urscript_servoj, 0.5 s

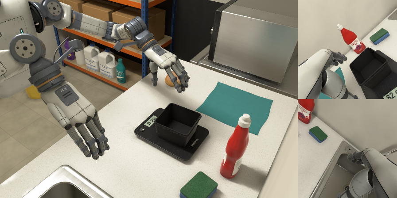R joints 86 34 -67 98 -123 93 -123, 522 -94 1139, 0 0 -100, 100 0 0, 96, tips 15 -12 123, 21 106 124, 4 106 125, -13 107 122, -28 104 102. L joints 28 55 -15 114 45 -67 21, 517 268 1070, 30 0 -96, -95 14 -29, 96, tips 15 12 123, 21 -106 124, 4 -106 126, -12 -106 121, -28 -104 102. Torso joints 646. Camera 885 -348 1579, -46 64 -62, 81 59 1
servoj([1.5057, 0.5857, -1.1640, 1.7188, -2.1437, 1.6188, -2.1462]) # right
rq_move(0) # right
set_thumb([0.015, -0.012, 0.123]) # right
set_index([0.021, 0.106, 0.124]) # right
set_middle([0.004, 0.106, 0.125]) # right
set_ring([-0.013, 0.107, 0.122]) # right
set_little([-0.028, 0.104, 0.102]) # right
servoj([0.4904, 0.9638, -0.2548, 1.9863, 0.7824, -1.1726, 0.3744]) # left
rq_move(0) # left
set_thumb([0.015, 0.012, 0.123]) # left
set_index([0.021, -0.106, 0.124]) # left
set_middle([0.004, -0.106, 0.126]) # left
set_ring([-0.012, -0.106, 0.121]) # left
set_little([-0.028, -0.104, 0.102]) # left
set_torso([0.646])

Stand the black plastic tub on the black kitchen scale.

servoj([0.3493, 1.1118, -0.1036, 1.9683, 0.9485, -1.0820, 0.2893]) # left
set_ring([-0.012, -0.107, 0.121]) # left
set_little([-0.028, -0.105, 0.102]) # left
